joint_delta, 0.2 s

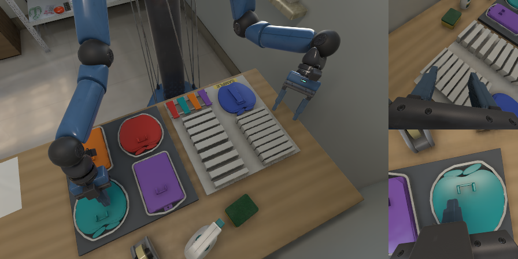R joints 17 36 58 10 -74 -26, 702 -376 65, 38 5 -92, 14 -99 0, 0. L joints 20 20 95 40 -95 120, 615 257 169, 45 -52 -73, -77 -64 -2, 60. Torso joints 696. Base. Camera 901 -141 741, -47 14 -87, 29 96 0

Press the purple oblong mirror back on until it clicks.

R445472555476465562500 L498501496498503500500 B499500500
